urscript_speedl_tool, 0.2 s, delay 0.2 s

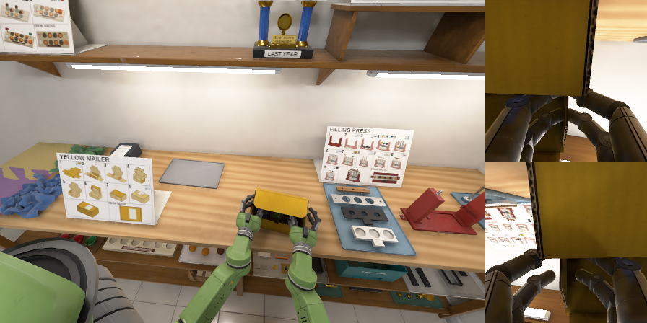R 246 640 416, 29 5 96, -96 -1 29, 27, tips 19 -24 146, 18 19 146, -18 19 147, -18 -22 146. L 51 637 472, 26 5 96, -97 2 26, 0, tips 18 7 145, 18 -6 145, -18 -7 145, -18 5 145. Base. Camera 754, 0 66 75, 100 0 0

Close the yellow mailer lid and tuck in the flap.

speedl(in_tool([0.001, -0.001, -0.076, -0.02, 0.00, 0.00]), a=5) # right
rq_move(203) # right
set_thumb([0.000, 0.000, 0.000]) # right
set_index([0.000, 0.000, 0.000]) # right
set_middle([0.000, 0.000, 0.000]) # right
set_ring([0.000, 0.000, 0.000]) # right
speedl(in_tool([0.000, 0.000, 0.000, 0.00, 0.00, 0.00]), a=5) # left
rq_move(255) # left
set_thumb([0.000, 0.000, 0.000]) # left
set_index([0.000, 0.000, 0.005]) # left
set_middle([0.000, 0.000, 0.000]) # left
set_ring([0.000, 0.000, 0.000]) # left
set_base([0.000, 0.000, 0.00])
